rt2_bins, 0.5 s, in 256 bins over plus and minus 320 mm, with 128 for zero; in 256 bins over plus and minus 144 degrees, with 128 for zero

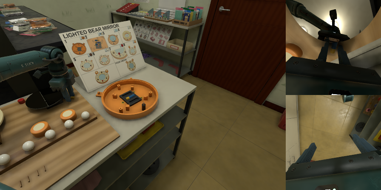R 341 -338 207, 0 0 -100, 0 100 0, 110. L 496 509 23, 0 0 -100, 97 25 0, 28. Base. Head 17 39. Camera 111 25 448, 74 23 -63, 30 -96 0

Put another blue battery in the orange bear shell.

0 128 128 128 128 128 128 0 128 128 128 128 128 128 230 128 128 128 128 128
